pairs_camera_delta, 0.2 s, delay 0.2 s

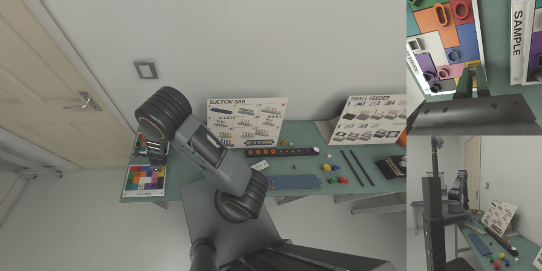R -250 166 779, -27 53 80, -4 -84 54, 12. Base. Camera 785, 0 -54 -84

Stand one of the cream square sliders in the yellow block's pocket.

position x=+1 y=+0 z=+0 rotation rx=+0.0 ry=+0.4 rz=-0.3 grip=+15 | base forward=+0 left=+0 turn_left=+0.0
